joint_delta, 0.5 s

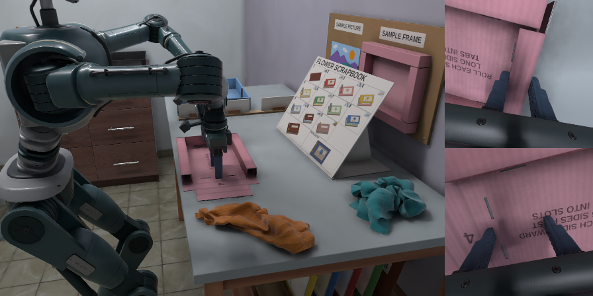R joints 96 28 -116 105 -91 66 -100, 415 -98 14, 0 0 -100, 7 100 0, 70. L joints 102 33 -120 106 -83 57 -117, 426 107 35, 0 -15 -99, 9 98 -15, 29. Torso joints 346. Base. Camera 204 -1023 503, 22 89 -41, 97 -25 -2

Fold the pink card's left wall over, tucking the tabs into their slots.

R487498493489495490499499 L488403476458465541573497 T499 B500500500
